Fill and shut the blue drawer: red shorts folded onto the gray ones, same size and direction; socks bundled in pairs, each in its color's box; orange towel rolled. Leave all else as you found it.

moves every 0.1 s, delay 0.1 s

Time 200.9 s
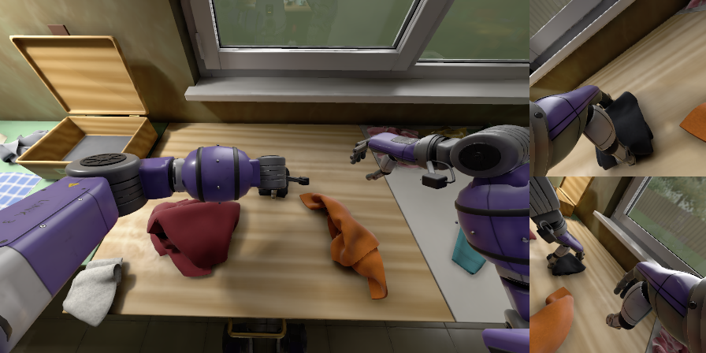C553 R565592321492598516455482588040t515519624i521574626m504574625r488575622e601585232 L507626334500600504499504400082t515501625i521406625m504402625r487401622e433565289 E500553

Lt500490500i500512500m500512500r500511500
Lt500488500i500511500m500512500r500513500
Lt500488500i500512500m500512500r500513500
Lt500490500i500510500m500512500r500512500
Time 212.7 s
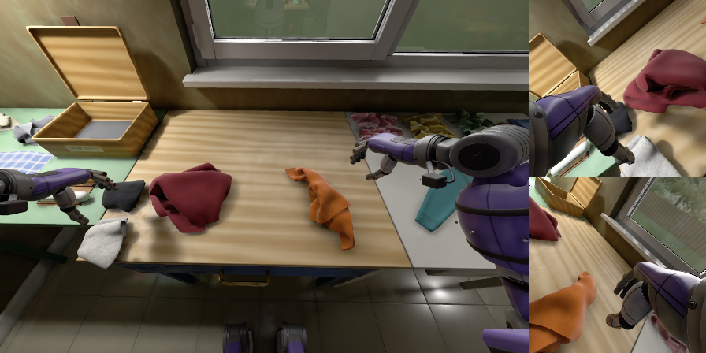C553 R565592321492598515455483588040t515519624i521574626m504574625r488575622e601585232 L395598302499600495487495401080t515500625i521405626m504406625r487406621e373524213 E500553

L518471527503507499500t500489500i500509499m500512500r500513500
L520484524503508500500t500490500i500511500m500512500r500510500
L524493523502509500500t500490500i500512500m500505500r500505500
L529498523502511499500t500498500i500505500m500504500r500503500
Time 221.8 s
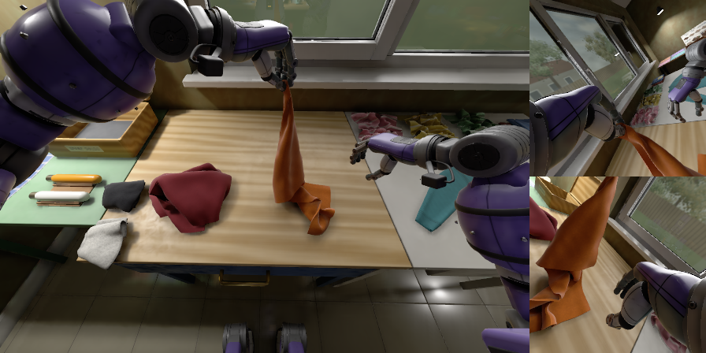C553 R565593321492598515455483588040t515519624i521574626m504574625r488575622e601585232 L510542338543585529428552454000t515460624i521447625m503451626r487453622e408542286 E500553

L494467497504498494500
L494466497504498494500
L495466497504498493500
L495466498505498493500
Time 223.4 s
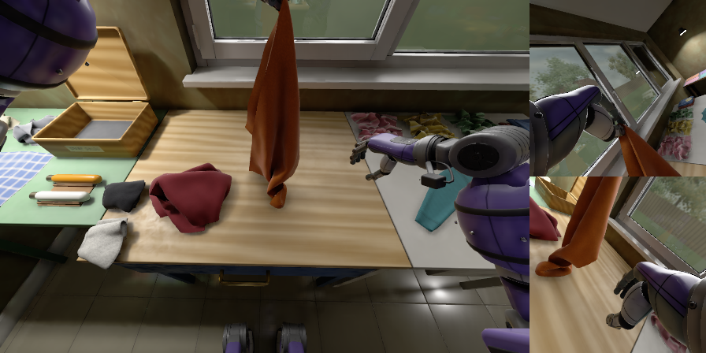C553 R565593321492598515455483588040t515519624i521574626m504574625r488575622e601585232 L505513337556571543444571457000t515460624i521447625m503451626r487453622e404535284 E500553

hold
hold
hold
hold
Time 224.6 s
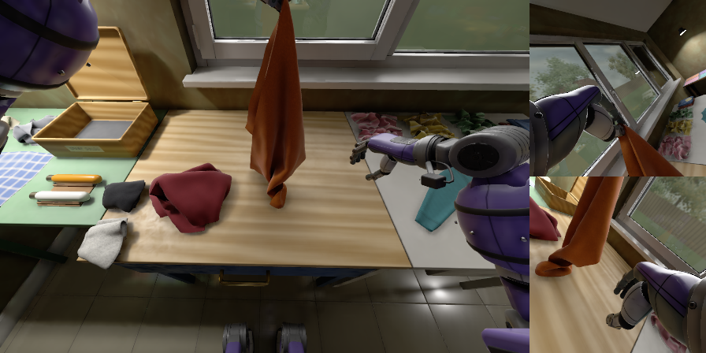C553 R565593321492598515455483588040t515519624i521574626m504574625r488575622e601585232 L505513337556571543444571457000t515460624i521447625m503451626r487453622e404535284 E500553

hold
hold
hold
hold
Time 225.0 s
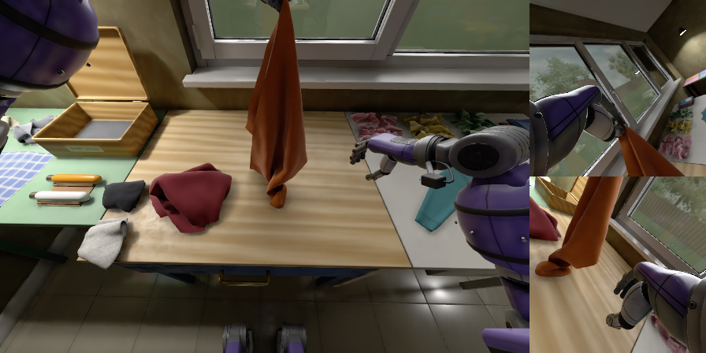C553 R565593321492598515455483588040t515519624i521574626m504574625r488575622e601585232 L505513337556571543444571457000t515460624i521447625m503451626r487453622e404535284 E500553

hold
hold
hold
hold
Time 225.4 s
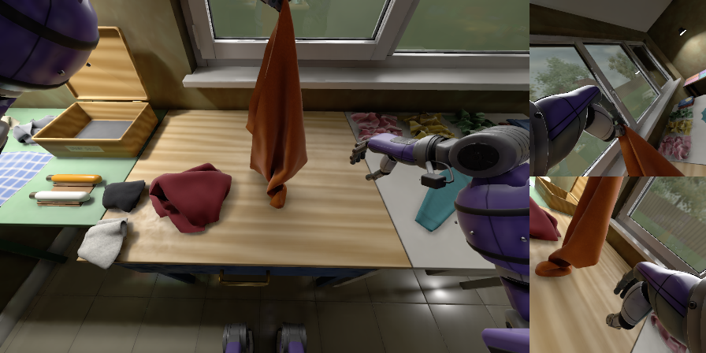C553 R565593321492598515455483588040t515519624i521574626m504574625r488575622e601585232 L505513337556571543444571457000t515460624i521447625m503451626r487453622e404535284 E500553

hold
hold
hold
hold
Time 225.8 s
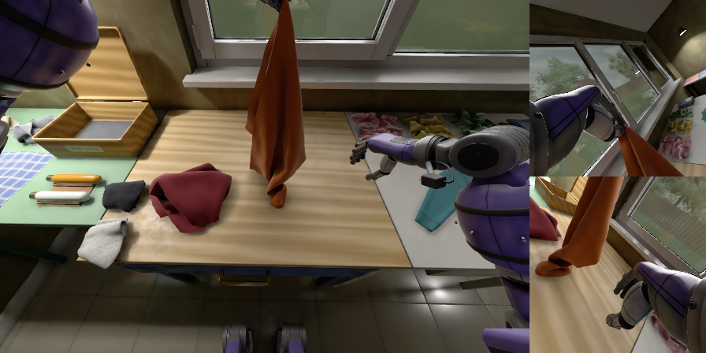C553 R565593321492598515455483588040t515519624i521574626m504574625r488575622e601585232 L505513337556571543444571457000t515460624i521447625m503451626r487453622e404535284 E500553

hold
hold
hold
hold
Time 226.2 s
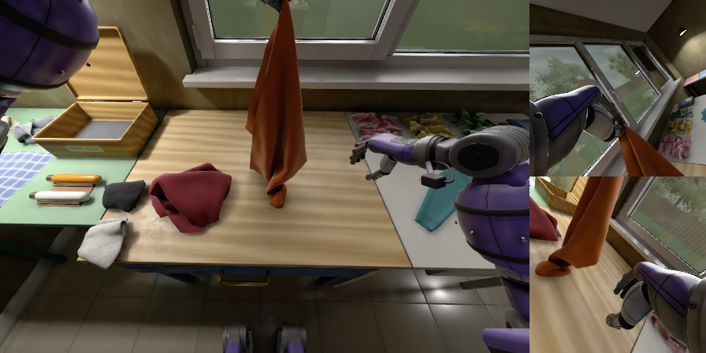C553 R565593321492598515455483588040t515519624i521574626m504574625r488575622e601585232 L505513337556571543444571457000t515460624i521447625m503451626r487453622e404535284 E500553

hold
hold
hold
hold
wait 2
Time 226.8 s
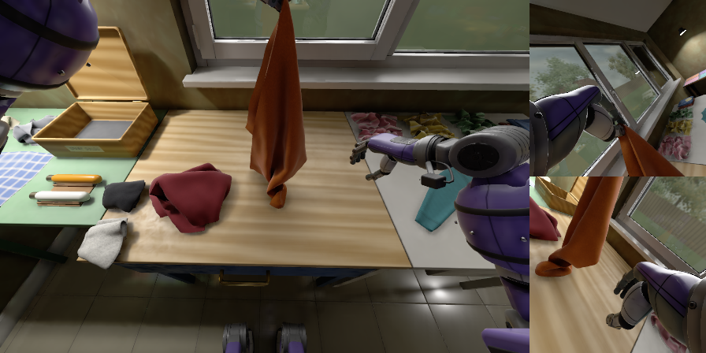C553 R565593321492598515455483588040t515519624i521574626m504574625r488575622e601585232 L505513337556571543444571457000t515460624i521447625m503451626r487453622e404535284 E500553

hold
hold
hold
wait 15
L498497501500496500500
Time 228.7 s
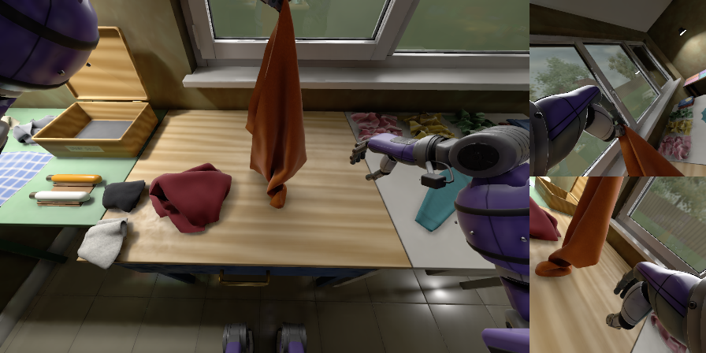C553 R565593321492598515455483588040t515519624i521574626m504574625r488575622e601585232 L505513337556571543444571457000t515460624i521447625m503451626r487453622e404535284 E500553

L497495502500491500500
L497494502500487500500
L497493503499485500500
L496492503500484500500
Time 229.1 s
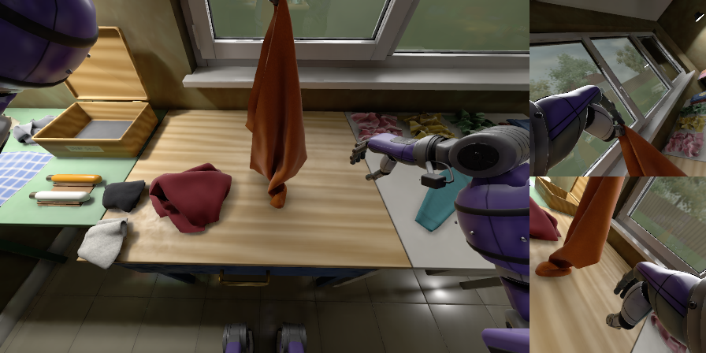C553 R565593321492598515455483588040t515519624i521574626m504574625r488575622e601585232 L504511338549571551450571449000t515460624i521447625m503451626r487453622e405534285 E500553

L496492504500484500500
L496493504500484500500
L496494504500484500500
L496495504500484501500
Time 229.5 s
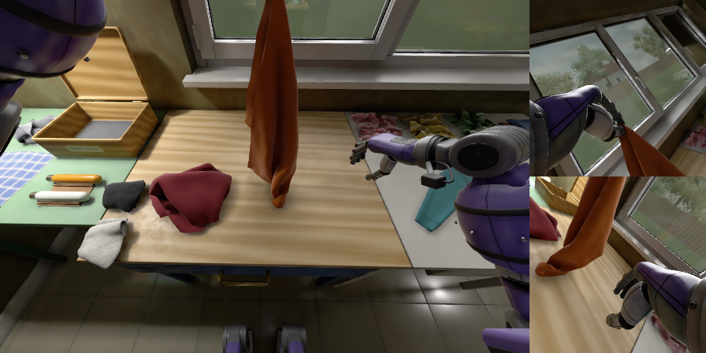C553 R565593321492598515455483588040t515519624i521574626m504574625r488575622e601585232 L502508340536571561464571439000t515460624i521447625m503451626r487453622e410531288 E500553

L497495504500484501500
L497496504500483500500e516486508
L497497505500483500500e516484507
L496498505500484501500e518487507
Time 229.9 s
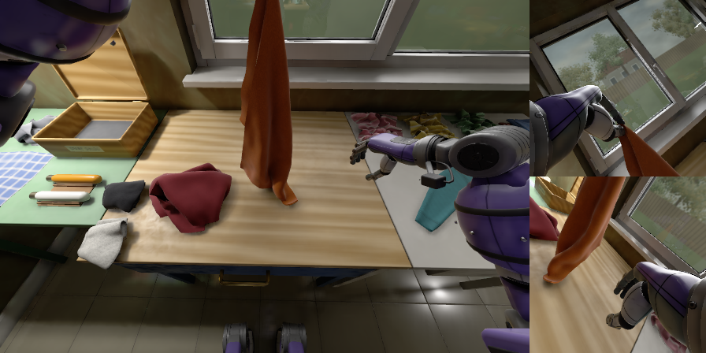C553 R565593321492598515455483588040t515519624i521574626m504574625r488575622e601585232 L499506342520571568480571432000t515460624i521447625m503451626r487453622e417526292 E500553

L496498505500484501500
L497499505500483500500
L497499505500484500500
L497501505500484501500
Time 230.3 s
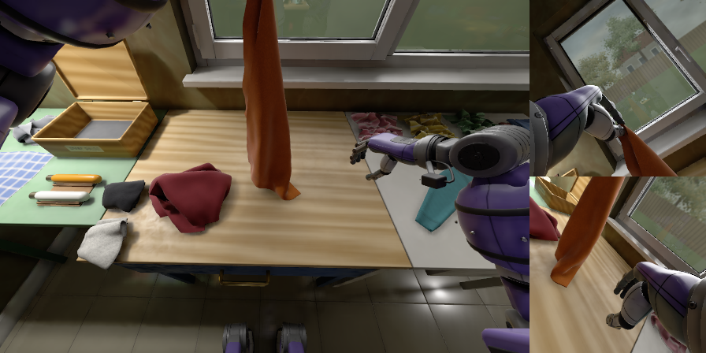C553 R565593321492598515455483588040t515519624i521574626m504574625r488575622e601585232 L497505345503571570498570429000t515460624i521447625m503451626r487453622e425521295 E500553

L497500505500484501500
L497500506500484500500
L497501506500484500500e519487502
Re500500500 L498501505500484500500e516474498
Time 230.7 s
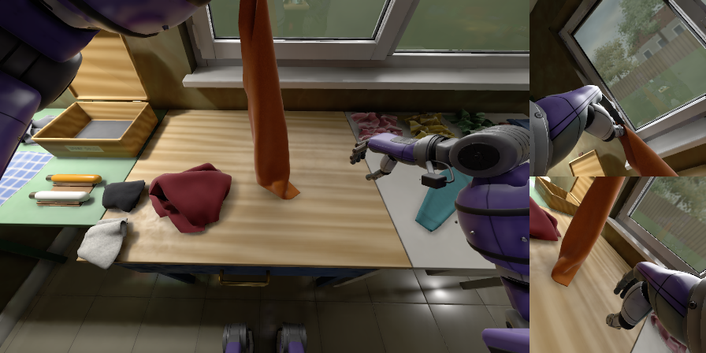C553 R565593321492598515455483588040t515519624i521574626m504574625r488575622e601585232 L495505347486571569515570430000t514460624i521447625m503451626r487453622e434517297 E500553

L498501505500484501500e512455490
L497501506500484500500e513446484
L496501506500484500500e519452483
L496501506500484500500e523464485
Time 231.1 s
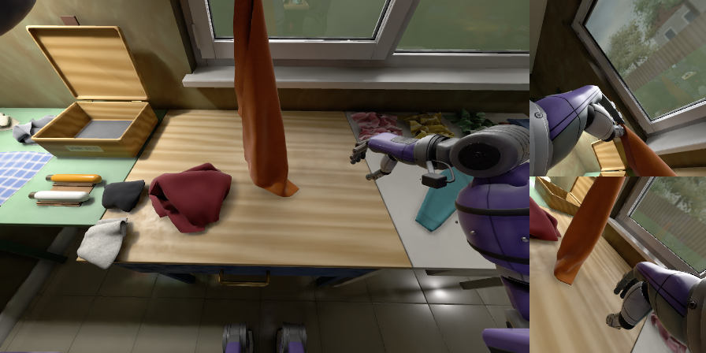C553 R565592321492598515455483588040t515519624i521574626m504574625r488575622e601585232 L493506350469571564531571436000t514460624i521447625m503451626r487453622e440500293 E500553

L496502507500484500500e527473487
L497502507499484500500e528481489
L497503506499484500500e531485490
L497503506500484500500e531490491
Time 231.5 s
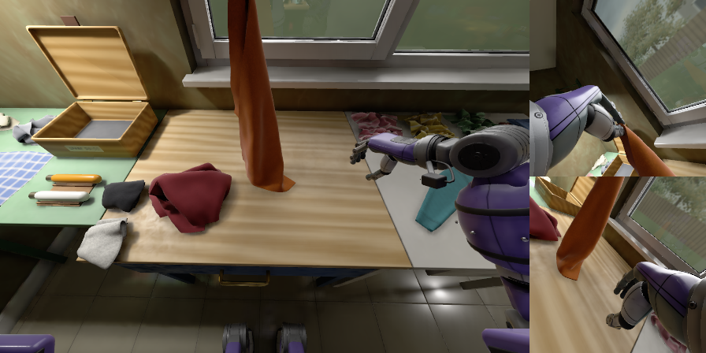C553 R565592321492598515455483588040t515519624i521574626m504574625r488575622e601585232 L491507352454571554545571445000t514460624i521447625m503451626r487453622e452488287 E500553

L497504507500484500500e532496493
L497505507500484500500e532501494
L497505507500485500500e531505496
L497504506500488500500e525507497
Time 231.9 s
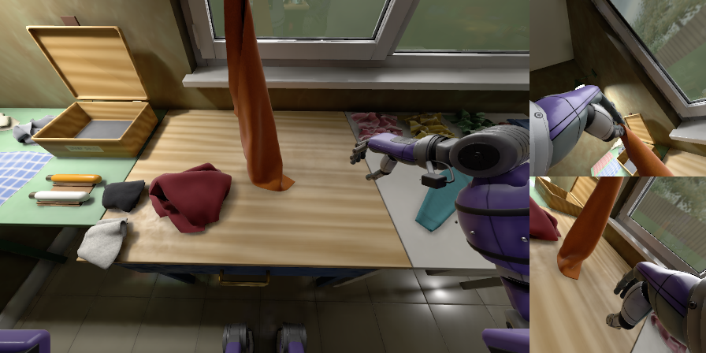C553 R565593321492599515455483588040t515519624i521574626m504574625r488575622e601585232 L489509355443571541557571458000t514460624i521447625m503451626r487453622e466486284 E500553

L498503504500491500500e519508499
Le509504499
hold
hold
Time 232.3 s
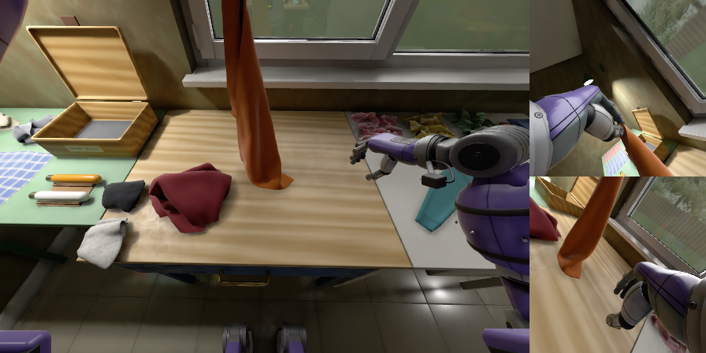C553 R565592321492598515455483588040t515519624i521574626m504574625r488575622e601585232 L488510356439571535561571465000t514460624i521447625m503451626r487453622e474488283 E500553

L500500500
hold
hold
hold
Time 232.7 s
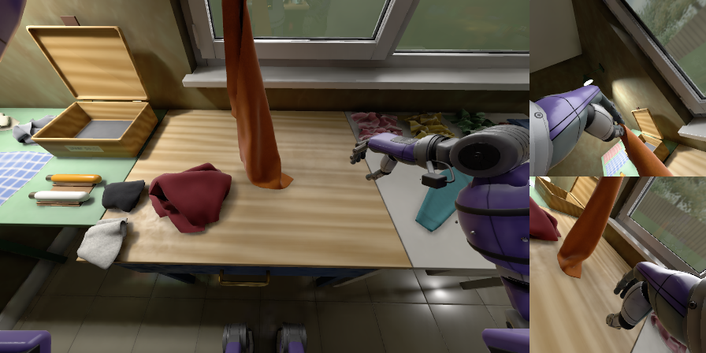C553 R565592321492598515455483588040t515519624i521574626m504574625r488575622e601585232 L488510356439571535561571465000t514460624i521447625m503451626r487453622e474488283 E500553

hold
hold
L500500500500499500500
hold
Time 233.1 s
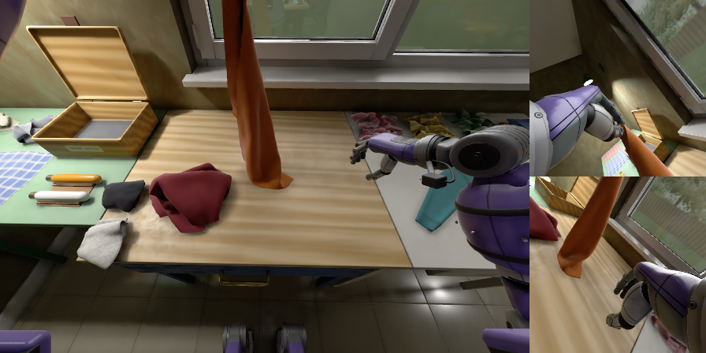C553 R565592321492598515455483588040t515519624i521574626m504574625r488575622e601585232 L488510356439571535561571465000t514460624i521447625m503451626r487453622e474488283 E500553

hold
hold
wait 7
L497493500502500502500
L493485500503501505500
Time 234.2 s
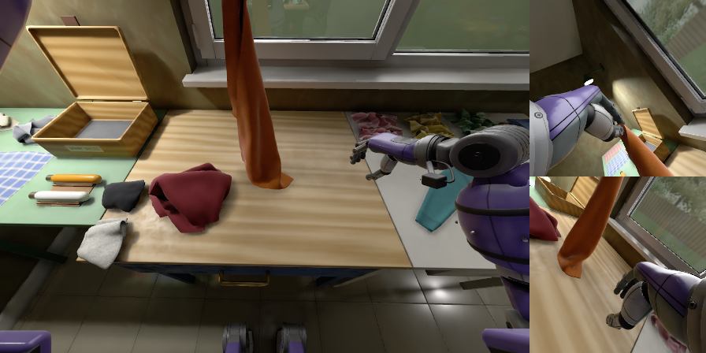C553 R565592321492598515455483588040t515519624i521574626m504574625r488575622e601585232 L488510356438571535562571465000t514460624i521447625m503451626r487453622e474488283 E500553

L490478500504501507500
L488474500505501508500
L487472500505501509500
L487472499505501509500e489491497
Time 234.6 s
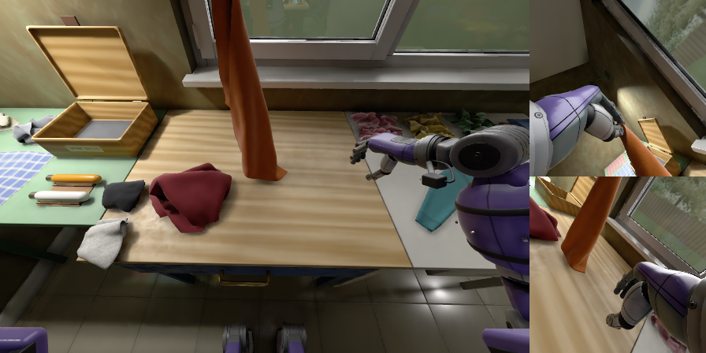C553 R565592321492598515455483588040t515519624i521574626m504574625r488575622e601585232 L484501356433562540554578469000t514460624i521447625m503451626r487453622e472484282 E500553

L487472499505500509500e487493498
L487473500505500509500e487493498
L488473501506501509500e487493498
L488473500506501508500e486495499
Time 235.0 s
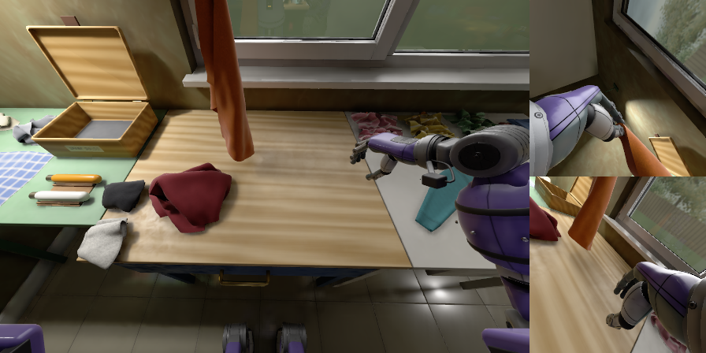C553 R565592321492598516455483588040t515519624i521574626m504574625r488575622e601585232 L478488356425550544542587475000t514460624i521447625m503451626r487453622e466481280 E500553

L490478500504501507500e487497499
L492485500503501505500e490498500
L496492500502500503500
hold
